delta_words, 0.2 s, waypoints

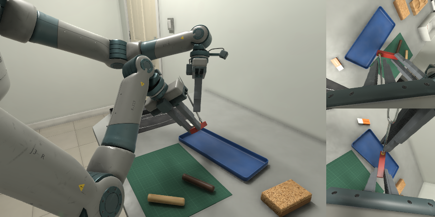R 80 346 607, 60 79 11, 78 -55 -31, 21. L 103 321 692, -11 89 -43, -11 -44 -89, 16. Camera 476, -2 41 91, 100 6 0

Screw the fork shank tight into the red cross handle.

R left 1 up 1 tipaway 0 close 21 L left 2 down 2 away 3 tipnear 14 ccw 29 tipleft 16
